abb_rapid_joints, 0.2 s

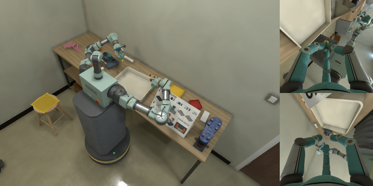R joints 79 86 -60 122 -76 73 40, 399 -277 306, 31 70 -64, -90 42 3, 26, tips 0 -21 147, 18 10 147, -19 11 146. L joints 76 48 -55 82 -87 120 -67, 470 192 296, -31 -78 -54, 47 -62 63, 8, tips 0 11 145, 11 -6 146, -10 -6 146. Torso joints 346. Base. Camera -564 -874 1429, 52 40 -75, 65 -76 5
T_ROB_R: MoveAbsJ [79.3,86.1,-60.3,122.2,-75.9,73.2,40.0], vmax, fine, tool0;
T_ROB_R: g_MoveTo 26.1;
T_ROB_R: Set_thumb [0.0,-21.3,146.7];
T_ROB_R: Set_index [17.8,10.2,146.9];
T_ROB_R: Set_middle [-18.5,10.7,146.2];
T_ROB_L: MoveAbsJ [76.4,48.4,-55.3,82.2,-86.6,119.6,-66.6], vmax, fine, tool0;
T_ROB_L: g_MoveTo 7.7;
T_ROB_L: Set_thumb [0.0,11.4,145.4];
T_ROB_L: Set_index [10.7,-6.1,146.1];
T_ROB_L: Set_middle [-10.1,-6.0,146.1];
Set_torso [346.4];
Set_base [0.0,0.0,0.0];

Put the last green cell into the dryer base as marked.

T_ROB_R: g_MoveTo 26.4;
T_ROB_R: Set_thumb [0.0,-21.4,146.7];
T_ROB_R: Set_index [18.0,10.2,146.9];
T_ROB_R: Set_middle [-19.3,11.0,146.3];
T_ROB_L: MoveAbsJ [83.2,52.6,-64.6,77.7,-96.8,127.9,-79.7], vmax, fine, tool0;
T_ROB_L: g_MoveTo 11.9;
T_ROB_L: Set_thumb [1.0,-7.6,134.4];
T_ROB_L: Set_index [-16.2,7.9,127.1];
T_ROB_L: Set_middle [15.7,7.3,128.0];
Set_base [-0.1,-0.1,0.0];
